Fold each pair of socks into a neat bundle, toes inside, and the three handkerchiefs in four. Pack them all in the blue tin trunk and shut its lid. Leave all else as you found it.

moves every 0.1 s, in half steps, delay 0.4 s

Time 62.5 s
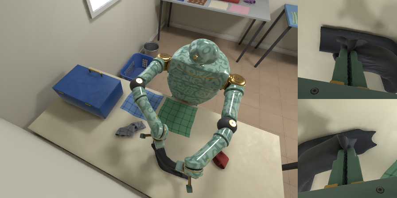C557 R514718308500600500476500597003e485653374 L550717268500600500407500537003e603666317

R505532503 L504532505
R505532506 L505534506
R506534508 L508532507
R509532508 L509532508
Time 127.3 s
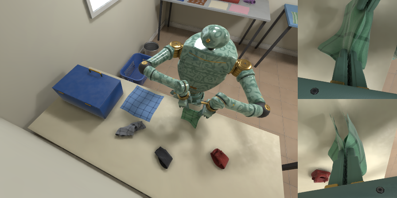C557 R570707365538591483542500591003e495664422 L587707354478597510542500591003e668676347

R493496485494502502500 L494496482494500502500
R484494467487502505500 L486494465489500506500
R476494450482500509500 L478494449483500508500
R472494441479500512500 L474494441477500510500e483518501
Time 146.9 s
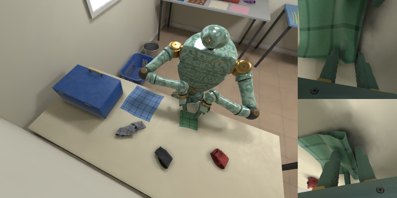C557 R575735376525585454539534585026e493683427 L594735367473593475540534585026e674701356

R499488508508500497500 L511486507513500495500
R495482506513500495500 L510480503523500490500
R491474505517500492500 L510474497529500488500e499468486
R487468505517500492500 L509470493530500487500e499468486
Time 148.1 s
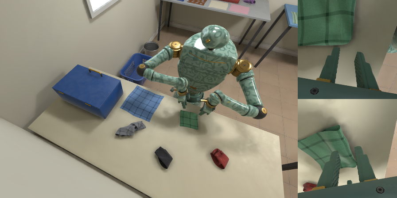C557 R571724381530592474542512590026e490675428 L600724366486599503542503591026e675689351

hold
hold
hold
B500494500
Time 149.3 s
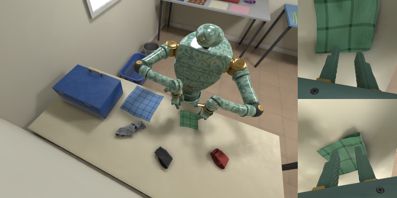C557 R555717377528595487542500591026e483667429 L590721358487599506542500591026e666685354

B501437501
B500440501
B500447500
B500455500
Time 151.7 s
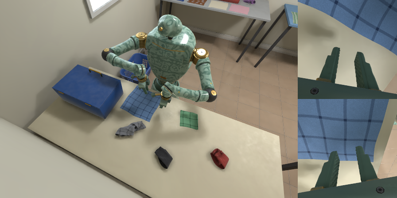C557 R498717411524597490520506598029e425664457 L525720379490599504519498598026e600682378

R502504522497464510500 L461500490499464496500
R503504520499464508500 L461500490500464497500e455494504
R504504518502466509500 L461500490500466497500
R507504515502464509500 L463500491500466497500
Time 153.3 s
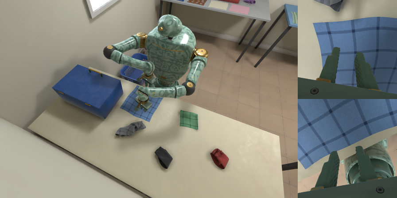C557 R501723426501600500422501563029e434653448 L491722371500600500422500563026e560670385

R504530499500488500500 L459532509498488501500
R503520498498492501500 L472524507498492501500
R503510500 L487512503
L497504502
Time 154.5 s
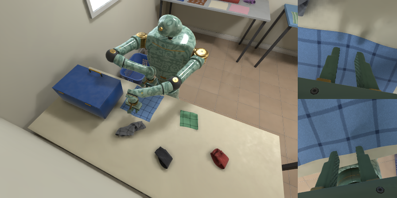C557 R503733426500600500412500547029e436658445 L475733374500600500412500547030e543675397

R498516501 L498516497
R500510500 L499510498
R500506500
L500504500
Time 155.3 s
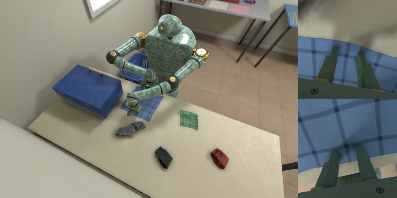C557 R502739426500600499412500547029e436661445 L474739373500600500412500547030e540677401

R498504501500500500497 L500504500500500500497
hold
R498504501500500500497 L500504500500500500497
hold
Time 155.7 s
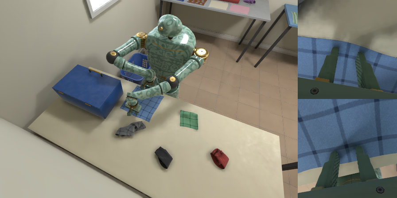C557 R502739426500600500412500547026e436662445 L474739372500600500412500547028e540677401

R500504500500500500497 L500504500501500502497
hold
R500504500500500500497 L501504502500500500497
hold
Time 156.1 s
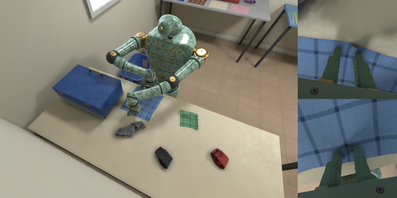C557 R502739426500600499412501547021e436662445 L474739372500600500412501547022e540677401

R500504503500500500497 L500504500500500500497
hold
R498504501501500502497 L500504500502500499497
hold
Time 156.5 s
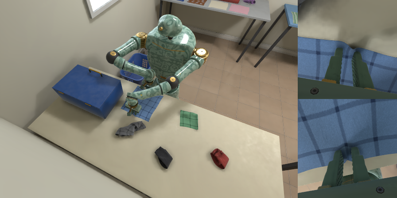C557 R502739426500600500412501547015e436662445 L474739372500600500412500547017e541677401

R501504502500500500497 L501504502500500500497
hold
R500504503500500500497 L502504499500500500497
hold
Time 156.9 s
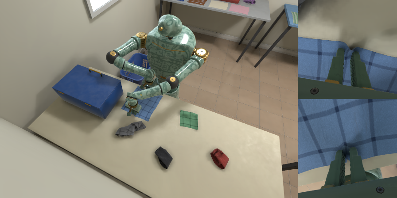C557 R502739426500600500412500547010e436661445 L474739372501600500412501547012e540677401

hold
hold
R500500503 L502500499500500500497
R500494503502498499504 L502494499
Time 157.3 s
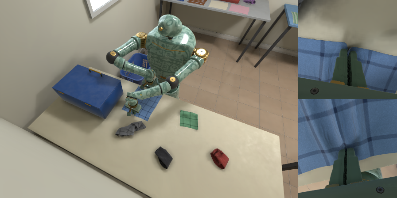C557 R502739426500600499412500547002e436661445 L474739373500600500412500547003e540677401

R501484502 L502484499
R501474502 L500474500
R501468502 L501466502
R500464500 L501464502500498500504
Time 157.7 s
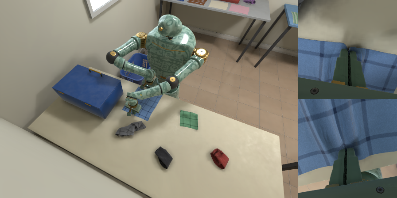C557 R502739426500600500412500547002e436661445 L474738372500600500412500547002e540677401

R500460503501498502500 L500462500
R500458503 L500458500500498500500
R500454503500498500500 L503452500
R500452503 L503450500
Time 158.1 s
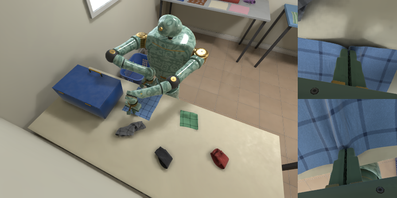C557 R502734426501600500411501546002e436659446 L474733372500600500412500547002e541675399

R501448502500498500500 L503446500500498500500
R501444502 L503444500
R500438503 L503438498500498500500
R500438503500498500500 L502438499
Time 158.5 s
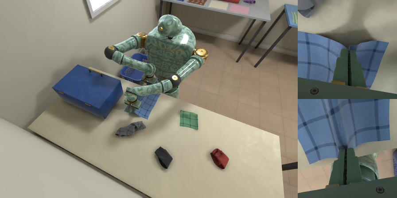C557 R502725426500600500411500545002e435653447 L475724372500600500411500545002e542671398

R498448501 L503448500
R501462502 L503462500
R501480502 L500480500
hold
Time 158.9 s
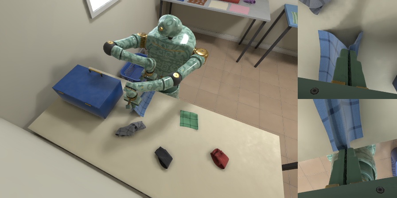C557 R502711426500600499410501544002e434643450 L475710372500600500410500544002e542663398

hold
hold
hold
L501498502
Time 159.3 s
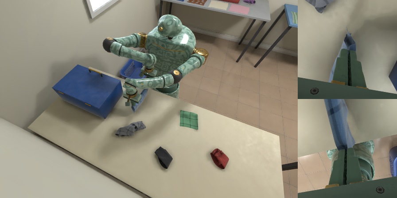C557 R502706426500600499410500544002e435640451 L475705372500600500410500544002e542660398

hold
hold
hold
hold
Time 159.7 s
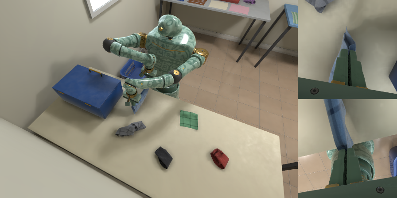C557 R502706426500600499410500544002e435640451 L475705372500600500410500544002e542660398

hold
hold
hold
hold
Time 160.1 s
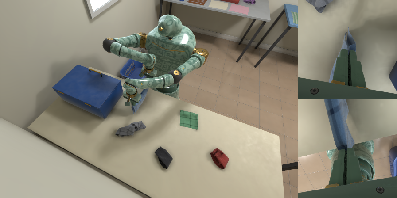C557 R502706426500600499410500544002e435640451 L475705372500600500410500544002e542660398

hold
hold
hold
hold
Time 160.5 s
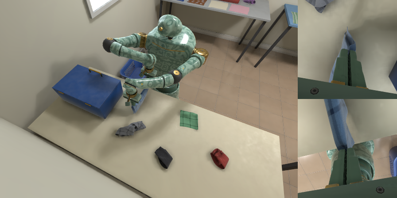C557 R502706426500600499410500544002e435640451 L475705372500600500410500544002e542660398

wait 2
R508504497 L509504495
R515508493 L517508492
R524514489 L527516486
R529520488 L532520485
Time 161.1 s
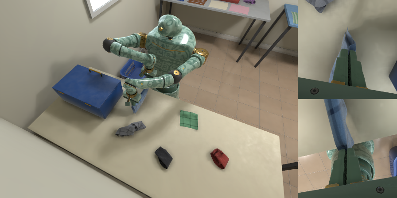C557 R502706426500600499410500544002e435640451 L475705372500600500410500544002e542660398

R530524487501500502500 L533522484
R532524485 L533522484501498502500
R533524487501500502500 L532524485e542514475
R530526487 L530526487502500503500e540514476
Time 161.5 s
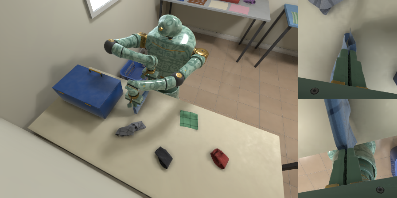C557 R505708424500600500410500544002e437641449 L479708370500600500410500544002e546662394

R530528487500500503500 L530528487
R530528487 L530528487500500503500
R532526485501500502500 L530526487501500504500
R531526488502498503500 L530526487
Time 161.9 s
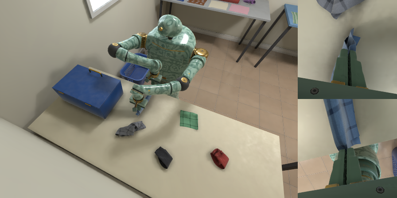C557 R512714421499600501410498544002e444644443 L486713367499600500410499543002e554666388

R529528488501498504500 L529526485502500503500
R529528488501498504500 L529528485501498504500
R529526488502500503500 L529528485502498506500
R529526488502500503500 L529526488502498506500
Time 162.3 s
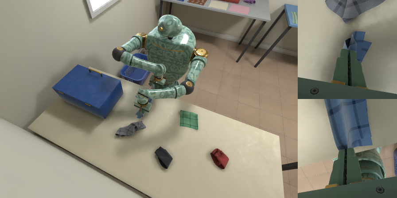C557 R518720418497600502410497544002e451648437 L492719364497600502410496544002e562670384

R529528488501498504500 L529526488501498504500
R531528488501498504500e543524484 L529528488501500504500
R530526487501498504500e540524486 L529528485502500506500
R530526487501500504500 L529526485
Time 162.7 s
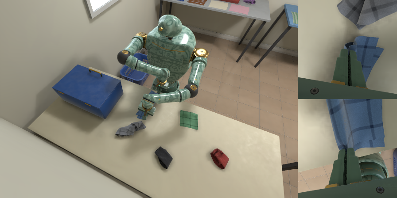C557 R524726415494600503410493543002e459651433 L498725360493600503410493543002e569674381

R530526487502500503500 L529526485502498503500
R529526488502500503500 L530526487502500503500
R524520492 L523520490501500504500
R518514494 L515514493
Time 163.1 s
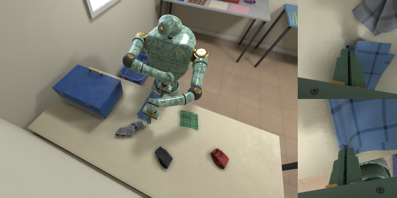C557 R531733411490599505410489542002e470656429 L505732357490599505410489542002e578680379

R509506498500500500500 L508506497
hold
L500498500
hold
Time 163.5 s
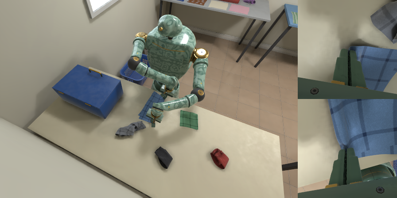C557 R535737409488599506410487542002e476659427 L510736355488599506410486542002e582683379

R503498500500500500530 L501498502500500500530
R510498497 L509498498
R517496492 L517498492
R515492493 L517492492
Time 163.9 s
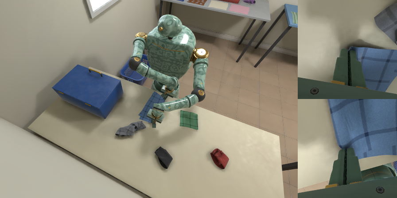C557 R536738409488599506410487542002e478660427 L510737354488599506410486542002e583683379

R510486497 L513486495
R506472501 L510470497
R503458500 L507458499
R496456498498508497500 L503456500497508500500
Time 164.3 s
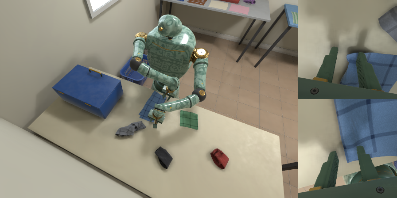C557 R539737407488599506410486542032e480660427 L513736353488599506410486542032e586683379

R490462497495516494500 L501464502497516500500
R476468496493522491500 L498470501497522500500
R464472493493524488500 L497472502496524498500
R450474491493526488500 L492474503496526498500
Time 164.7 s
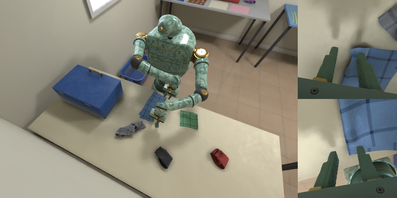C557 R539731407488599506410487542032e481656427 L514730353488599506411486542032e587680378

R444476490494524489500 L491480505496524498500
R462486494495516494500 L494488505499514498500
R486494498
hold
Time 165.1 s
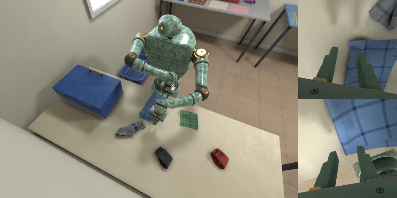C557 R534724406496600502418496557032e471653429 L514724353489599505418488557032e586677377

hold
B499501500
B493505499
B483513498
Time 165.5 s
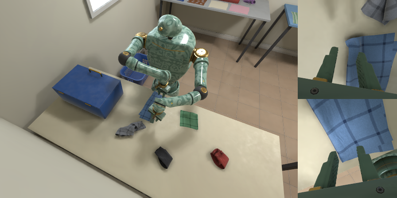C557 R527722405500600499424501564032e461653432 L513722353490599505424489564032e584676377

B473520498
B468523497
B472521498
B481514498
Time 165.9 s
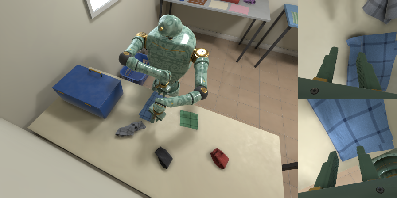C557 R530722406500600500424501564032e464653434 L515722355491599505424490564032e587676379

hold
hold
R497500500
hold
